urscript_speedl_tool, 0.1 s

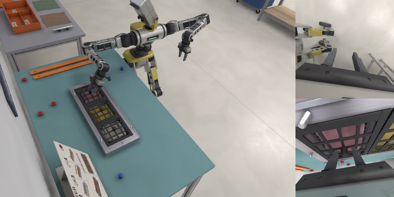R -298 1204 1166, -44 84 -32, 59 0 -81, 43. L 396 1125 1548, 0 100 0, 55 0 -84, 50. Base. Camera 1267, 7 73 68, 100 -9 0

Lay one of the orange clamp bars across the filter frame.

speedl(in_tool([-0.056, 0.003, -0.109, 0.00, 0.00, 0.00]), a=5) # right
rq_move(144) # right
speedl(in_tool([0.000, 0.000, 0.000, 0.00, 0.00, 0.00]), a=5) # left
rq_move(139) # left
set_base([0.000, 0.000, 0.00])
